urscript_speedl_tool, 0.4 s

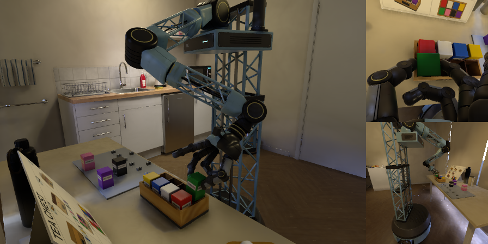R 48 351 635, -66 68 -33, -59 -19 79, 43, tips 0 -31 176, 30 115 165, 0 34 180, -30 -26 119. Base. Camera 481, 0 25 97, 100 2 0

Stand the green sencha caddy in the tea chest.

speedl(in_tool([-0.032, 0.005, 0.053, 0.16, -0.23, 0.12]), a=5)
rq_move(209)
set_thumb([0.000, 0.000, 0.000])
set_index([0.000, 0.000, 0.000])
set_middle([0.000, 0.000, 0.000])
set_ring([0.000, 0.000, 0.000])
set_base([0.000, 0.000, 0.000])
